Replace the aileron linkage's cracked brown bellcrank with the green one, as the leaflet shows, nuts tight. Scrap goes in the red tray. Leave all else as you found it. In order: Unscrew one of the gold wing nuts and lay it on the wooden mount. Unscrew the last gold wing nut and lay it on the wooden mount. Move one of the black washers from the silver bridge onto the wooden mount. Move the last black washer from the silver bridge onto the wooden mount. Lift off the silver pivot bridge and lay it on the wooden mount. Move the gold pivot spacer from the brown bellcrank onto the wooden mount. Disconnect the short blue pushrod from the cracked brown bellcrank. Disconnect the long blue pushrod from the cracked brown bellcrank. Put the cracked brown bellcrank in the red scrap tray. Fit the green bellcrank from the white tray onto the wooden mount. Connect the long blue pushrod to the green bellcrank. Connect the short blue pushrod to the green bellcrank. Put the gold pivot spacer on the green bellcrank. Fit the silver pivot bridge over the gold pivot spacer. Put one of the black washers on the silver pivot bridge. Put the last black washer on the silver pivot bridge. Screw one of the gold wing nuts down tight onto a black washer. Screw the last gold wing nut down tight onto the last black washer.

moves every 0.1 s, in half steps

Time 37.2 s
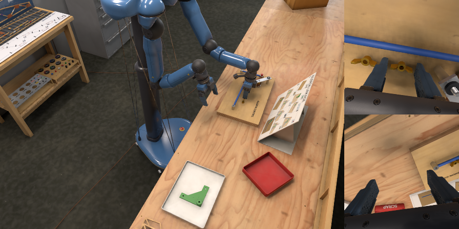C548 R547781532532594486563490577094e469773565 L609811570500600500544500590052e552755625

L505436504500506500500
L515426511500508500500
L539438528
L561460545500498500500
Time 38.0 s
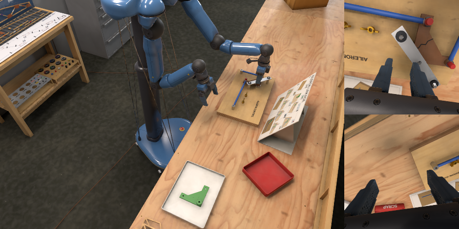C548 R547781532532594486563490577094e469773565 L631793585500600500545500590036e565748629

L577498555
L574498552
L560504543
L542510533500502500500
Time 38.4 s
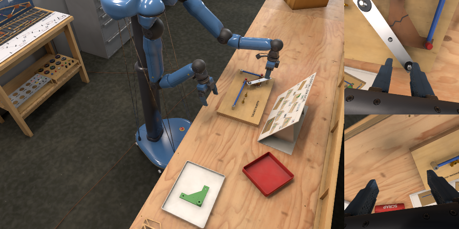C548 R547781532532594486563490577094e469773565 L647794596500600500543501590036e576739632

L522506518
L507500504501502498500
hold
hold
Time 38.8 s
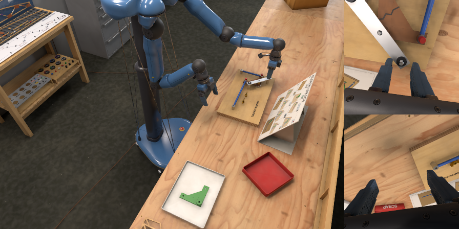C548 R547781532532594486563490577094e469773565 L650795598500600500544500590036e578737633

hold
L500520500
L500536500
L500528500
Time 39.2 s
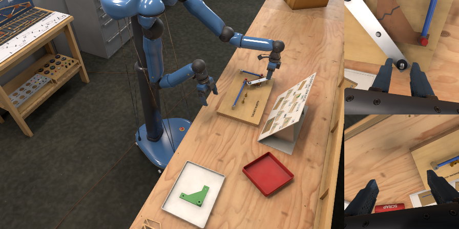C548 R547781532532594486563490577094e469773565 L650798598500600500544500590036e578737633

L500510500
hold
L498500499500500500480
hold
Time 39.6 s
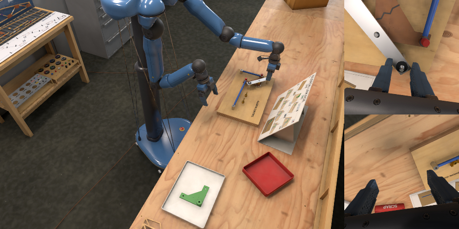C548 R547781532532594486563490577094e469773565 L650800598500600500544500590036e578737633

hold
hold
hold
hold
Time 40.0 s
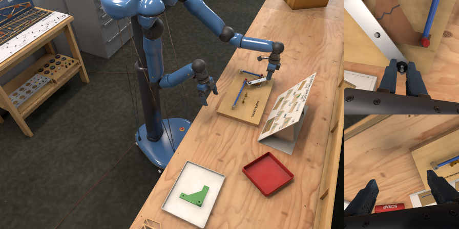C548 R547781532532594486563490577094e469773565 L650800598500600500544500590021e578737633

hold
L499500502500500500493
L499500502500500500504
hold
L500500500
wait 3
L500482500
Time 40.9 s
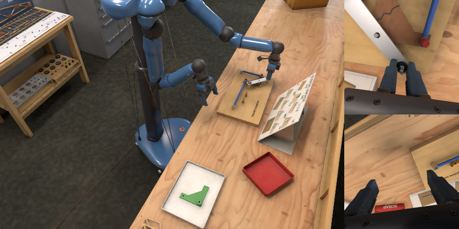C548 R547781532532594486563490577094e469773565 L650800598500600500544500590021e578737633

L495466496
L475466479
L453478457
L440494445
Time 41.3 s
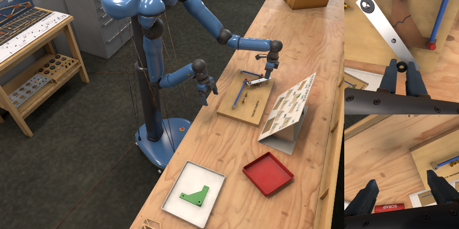C548 R547781532532594486563490577094e469773565 L645794594500600500544500590021e574741631

L433508440500502500500
L431512440500504500500
L435518441500504500500
L445540450
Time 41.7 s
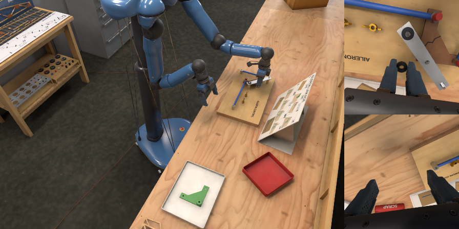C548 R547781532532594486563490577094e469773565 L628798579501600500547500588021e565747626

L456562460499500502500
L466566470499496502500
L472558476
L483536486498498499500
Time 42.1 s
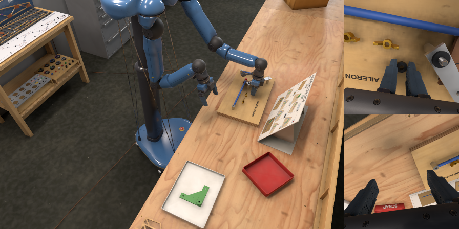C548 R547781532532594486563490577094e469773565 L621811573499600500545500589021e560749624

L496514494
L500504500
L502502501500500500513
hold
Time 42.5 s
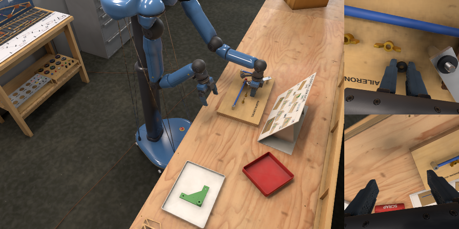C548 R547781532532594486563490577094e469773565 L621813572500600500545500590021e560749624

L500500500
hold
hold
hold
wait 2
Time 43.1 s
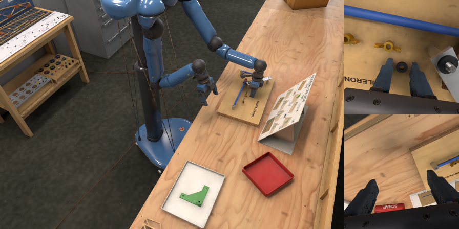C548 R547781532532594486563490577094e469773565 L621813572500600500545500590034e560749624

L499472502
L500446500
L500438500
L498438506500500500503
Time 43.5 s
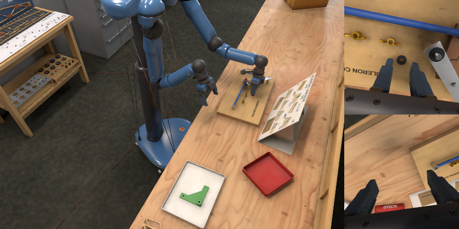C548 R547781532532594486563490577094e469773565 L621803572500600500545500590034e560749624

L489442532
L481452559
L478480567
L481502557
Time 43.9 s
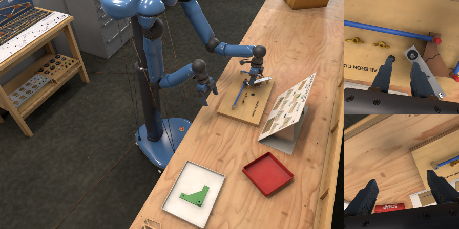C548 R547781532532594486563490577094e469773565 L618794583500600499545501590037e556755630

L489508534
hold
hold
hold
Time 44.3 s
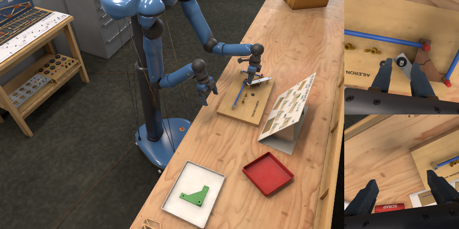C548 R547781532532594486563490577094e469773565 L616795587500600500545501590037e554757633

L498500499
hold
hold
hold
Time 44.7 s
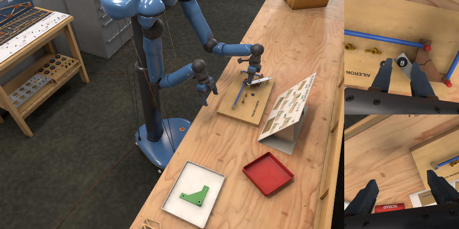C548 R547781532532594486563490577094e469773565 L616795587500600500545500590037e554757633

hold
L502520501
L502536501
L499528502
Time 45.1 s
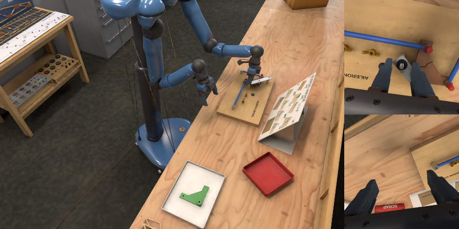C548 R547781532532594486563490577094e469773565 L616799587500600500545500590037e554757633

L499510502
L500502500
hold
L500500500500498500479
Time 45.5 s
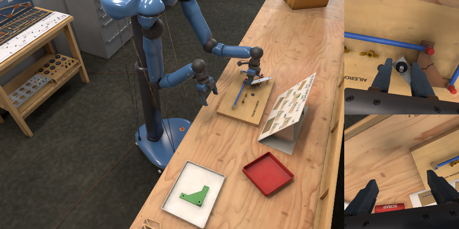C548 R547781532532594486563490577094e469773565 L616800587500600500545500590037e553758633

hold
R500500500
hold
hold
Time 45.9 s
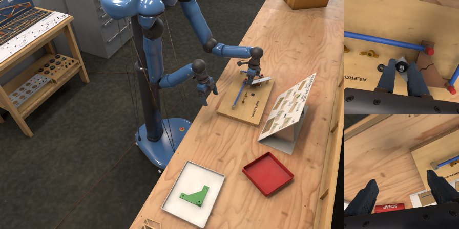C548 R547781532532594486563490577094e469773565 L616800587500600500544500590021e553758634

hold
hold
L500500500500500500493
L500500500500500500504
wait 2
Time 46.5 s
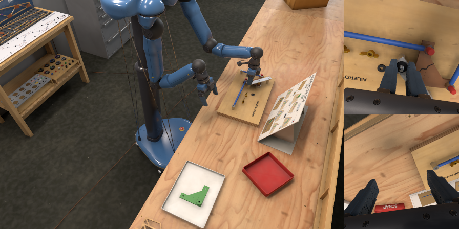C548 R547781532532594486563490577094e468773565 L616800587500600500544500590021e553758633

hold
hold
hold
L500482500
L499466496
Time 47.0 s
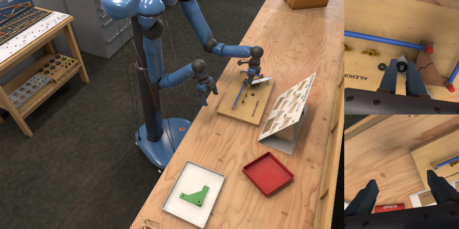C548 R547781532532594486563490577094e468773565 L616798587500600500544500590021e554758633

L499466472500502500500
L498478447
L498506434500502500500
L497538432500502500500
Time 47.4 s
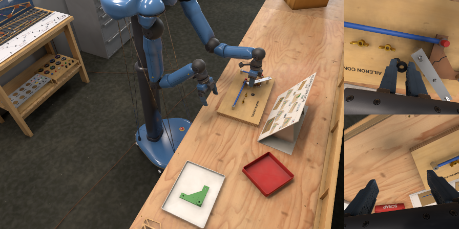C548 R547781532532594486563490577094e468773565 L616797575499600500545500589021e556753627

L498556436
L500560443
L499556451
L498548461499498497500
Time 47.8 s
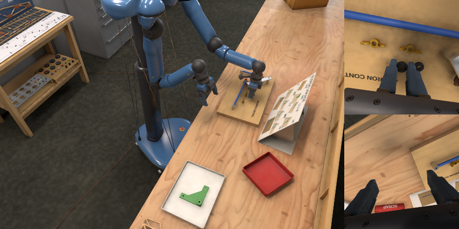C548 R547781532532594486563490577094e468773565 L616809563499600501545500589021e558747619

L498530480
L500514494
L500506500
L499504502500500500513
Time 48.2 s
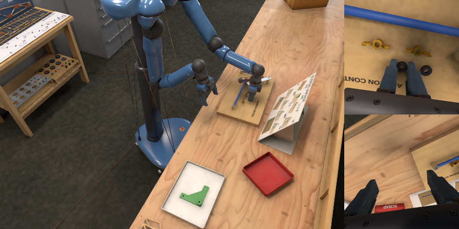C548 R547781532532594486563490577094e468773565 L615813562500600500545500590021e559745618

hold
hold
hold
hold
hold
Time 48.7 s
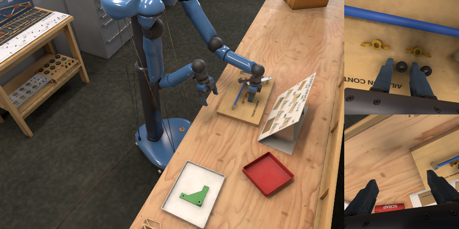C548 R547781532532594486563490577094e468773565 L615813562500600500545500590034e559745618

L500490500
L503478503500496500508
L515458526500478500500
L527442551500460500500
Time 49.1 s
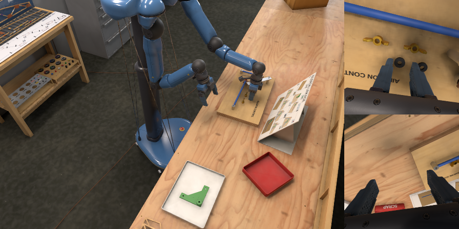C548 R547781532532594486563490577094e469773565 L617808564500600500538500593034e559746619

L535438566500452500500
L541444574500450500500
L545466582499446502500
L548488585499444502500
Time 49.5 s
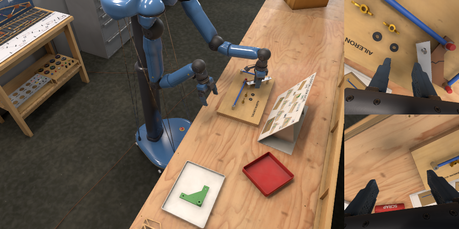C548 R547781532532594486563490577094e469773565 L626796580500600499499501600042e562749627

L541498574502448501500
L530500556502456501500
L517498531500474500500
hold
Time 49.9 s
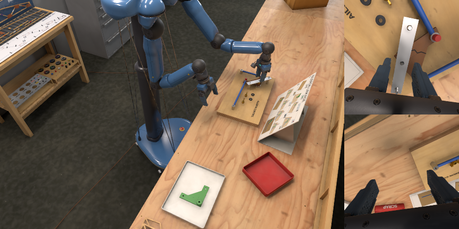C548 R547781532532594486563490577094e469773565 L633796593499600499468500595042e565750633

hold
hold
hold
hold
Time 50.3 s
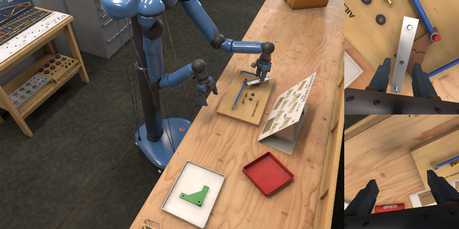C548 R547781532532594486563490577094e468773565 L633796593500600500468500595042e565750633

L500520500
L500536500501502498500
L499528502
L500510500
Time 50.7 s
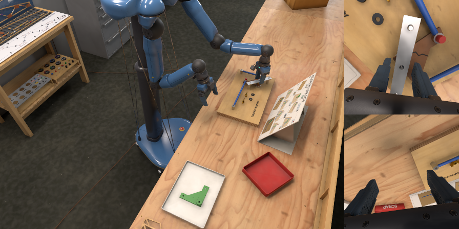C548 R547781532532594486563490577094e469773565 L633801593500600500469500595042e564750633

hold
L498500499
L497500501500500500460
L499500502500500500460
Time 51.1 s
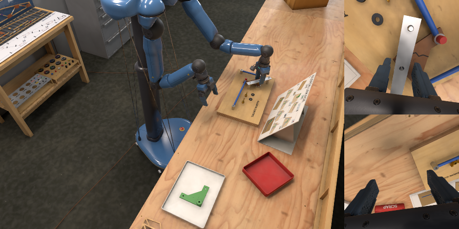C548 R547781532532594486563490577094e469773565 L633802593500600500469500595042e564750633

L500500500500500500460
hold
hold
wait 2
L500498500500500500465
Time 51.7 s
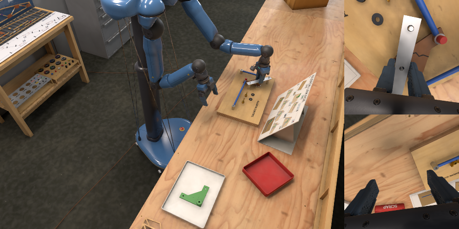C548 R547781532532594486563490577094e469773565 L633802593500600500469500595028e564750633

hold
hold
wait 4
L499478502
L497458495
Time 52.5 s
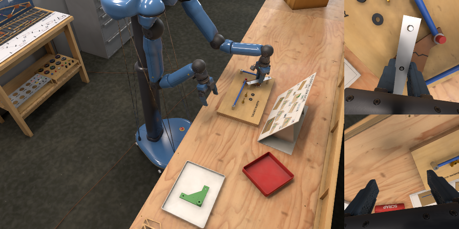C548 R547781532532594486563490577094e469773565 L633800593500600500469500595025e564750633

L485460468
L470474438500502500500
L460498422
L458516415500504500500
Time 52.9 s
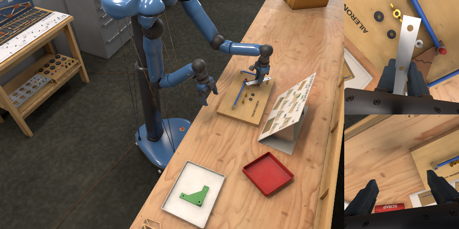C548 R547781532532594486563490577094e469773565 L627795581500600500469500595025e563748627

L457524412
L459524413500504500500
L458524415
L458526417497502501500
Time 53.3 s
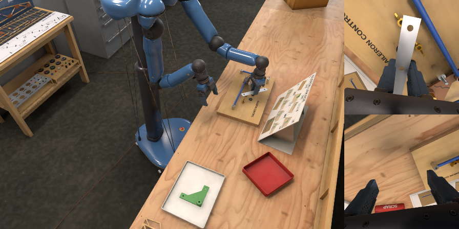C548 R547781532532594486563490577094e468773565 L619800564500600501472499596025e560744617

L459530419
L465536427498500499500
L478542451498494499500
L491544476498490499500
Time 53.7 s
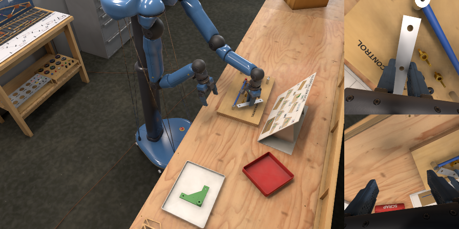C548 R547781532532594486563490577094e468773565 L610809547500600501471499596025e560735607

L496528492
L500510500500498500513
hold
hold
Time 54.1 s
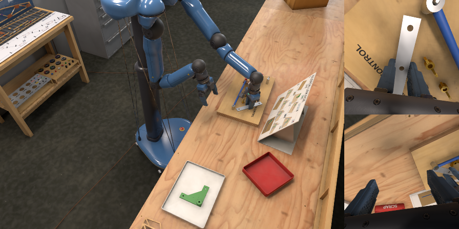C548 R547781532532594486563490577094e468773565 L610813546500600500468500595032e561731605

hold
hold
hold
hold
